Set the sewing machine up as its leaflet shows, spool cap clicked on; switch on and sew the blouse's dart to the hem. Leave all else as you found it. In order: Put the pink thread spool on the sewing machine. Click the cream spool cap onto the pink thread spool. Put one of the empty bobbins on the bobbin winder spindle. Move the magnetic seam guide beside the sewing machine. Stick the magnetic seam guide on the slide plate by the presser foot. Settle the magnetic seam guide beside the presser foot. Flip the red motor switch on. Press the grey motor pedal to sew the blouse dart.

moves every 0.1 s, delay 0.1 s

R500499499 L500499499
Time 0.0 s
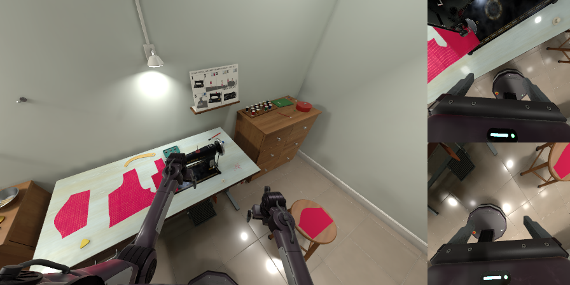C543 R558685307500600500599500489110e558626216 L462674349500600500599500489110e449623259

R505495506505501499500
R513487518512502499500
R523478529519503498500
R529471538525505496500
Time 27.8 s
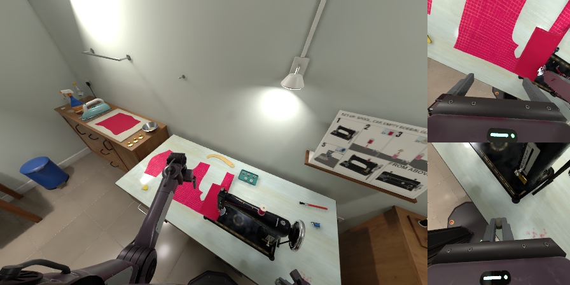C543 R566700257477589540586500550012e628578224 L462674349500600500599500489110e449623259

R467455528500490500500
R475453532500493500500
R481451534500494501500
R485451535500495501500
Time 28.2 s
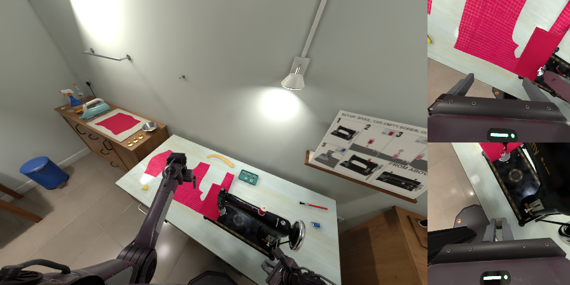C543 R552680270472589536578499563012e630572226 L462674349500600500599500489110e449623259

R489452537500496500500
R494453539500497500500
R500454540500497500500e499491519
R507458541
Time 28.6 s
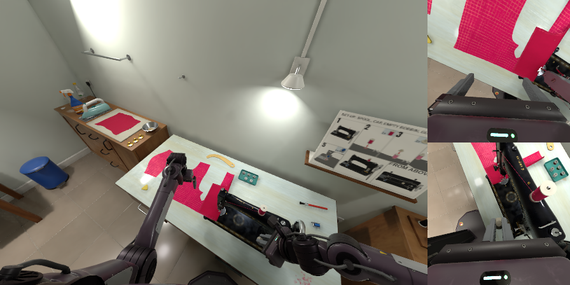C543 R547659286469589534574500568012e632566229 L462674349500600500599500489110e449623259

R513464542499499499500
R514474537
R513484530
R509497519
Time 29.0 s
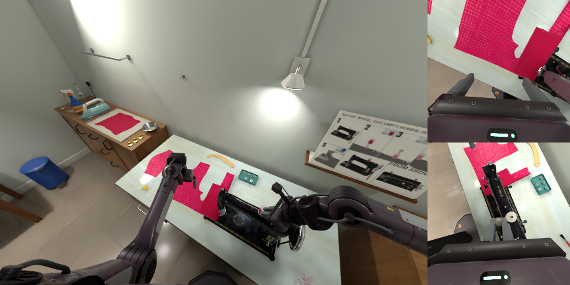C543 R552643304469589533572500569012e631563236 L462674349500600500599500489110e449623259

R504506509
R501506503501500500500
R499502500
hold
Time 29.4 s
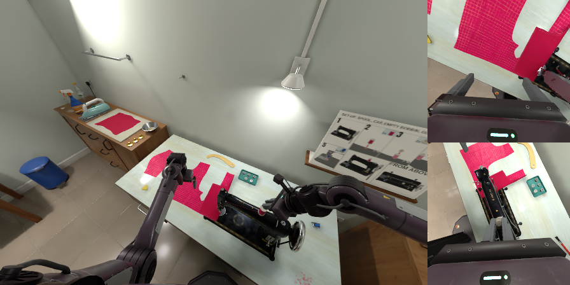C543 R555644310468589533572500569012e631564238 L462674348500600500599500489110e449623258

hold
hold
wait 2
R499504500
R499508501
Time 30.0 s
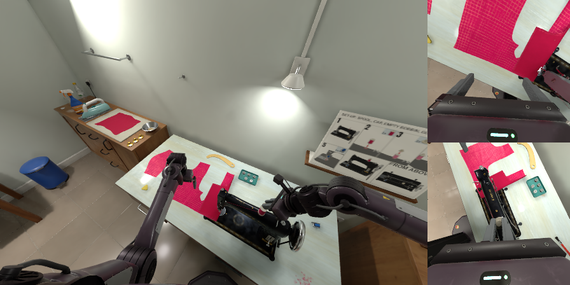C543 R555644310468589533572500569012e631564238 L462674348500600500599500489110e449623259

R499508500
R499507499
R499506499
R499504499
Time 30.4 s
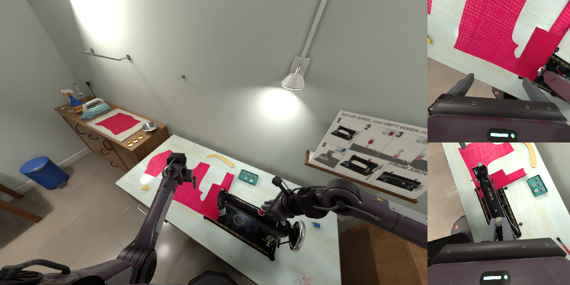C543 R555648311468589533572500569012e630565239 L462674348500600500599500489110e449623258

R499503499
R499503499
R499502499
hold
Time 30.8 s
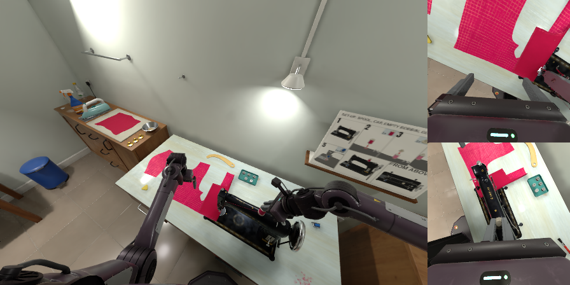C543 R555650311468589534572500569012e630566239 L462674348500600500599500489110e449623259

hold
R499505499
R499508499
R500508498
hold
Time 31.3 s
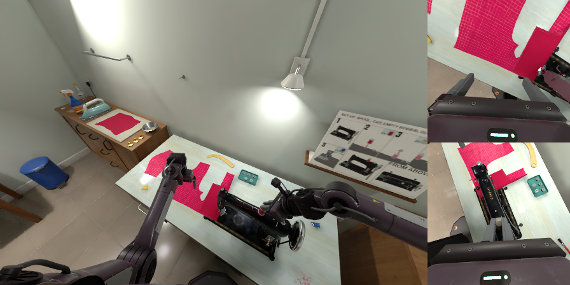C543 R555650312468588534572499569012e630566240 L462674349500600500599500489110e449623259

hold
hold
R500502498
R500498498
R500497498
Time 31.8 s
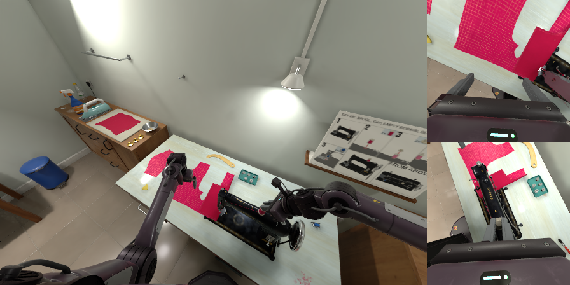C543 R555650311468589534572500569012e630566239 L462674349500600500599500489110e449623259

hold
hold
hold
R499498498
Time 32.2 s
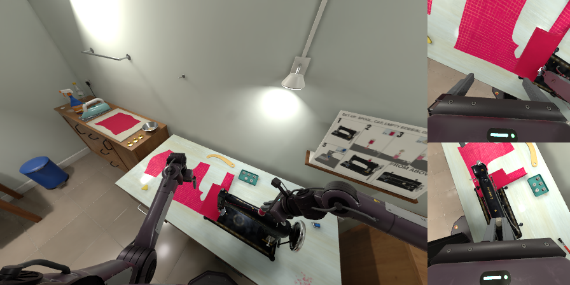C543 R555650311468589533572500569012e630566238 L462674348500600500599500489110e449623258

R499499499500500500522
hold
hold
hold
hold
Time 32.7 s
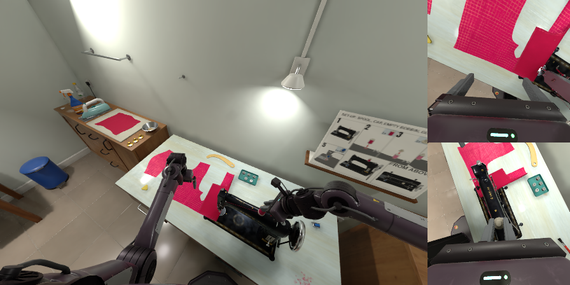C543 R555650311468589533572500569025e630566239 L462674348500600500599500489110e449623258

hold
R499498499
R499491498
R499484498
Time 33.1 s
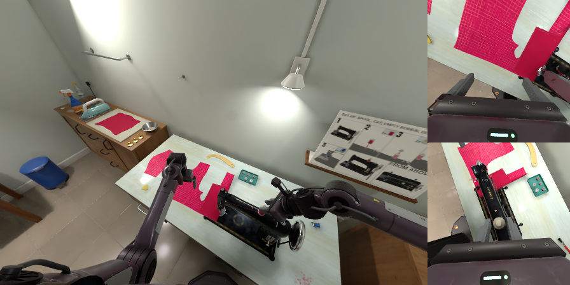C543 R555649311468589533572500569034e630566239 L462674348500600500599500489110e449623258

R499488499
hold
hold
hold
hold
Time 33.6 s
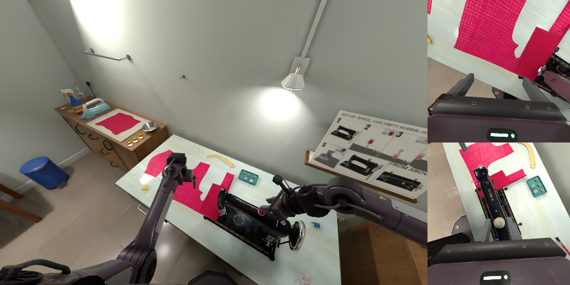C543 R555646311468589533572500569034e630565238 L462674349500600500599500489110e449623259

B501502508
B504506522
B507510537
B509514550
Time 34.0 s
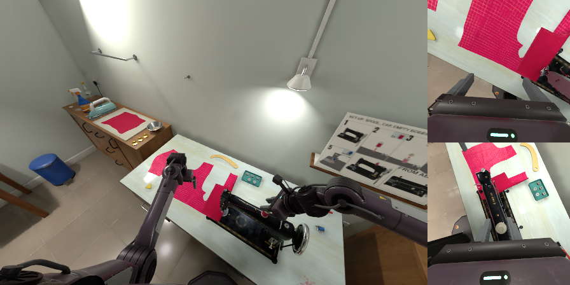C543 R554646312468589534572500569034e629565240 L461674349500600500599500489110e447623260

B511517560
B512518567
B512519570
B512519569
